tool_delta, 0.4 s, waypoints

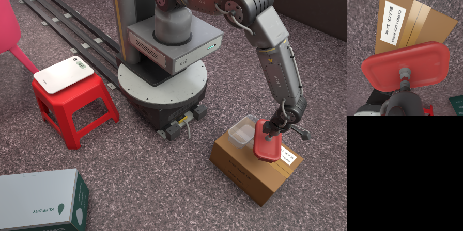R 383 743 517, -1 99 11, -25 11 -96, 0. Camera 1011, 3 77 64, 100 -3 0

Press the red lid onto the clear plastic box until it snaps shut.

R452465505505499562500
